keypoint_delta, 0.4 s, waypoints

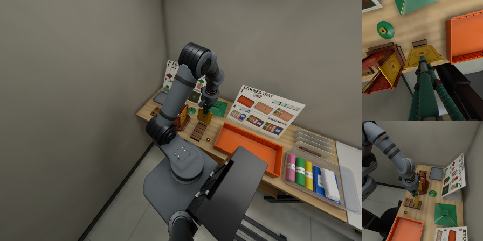R 173 674 528, 2 100 4, 100 -2 1, 8. Camera 882, 0 83 56, 100 0 0

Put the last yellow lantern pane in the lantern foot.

R480405517507500497492500498
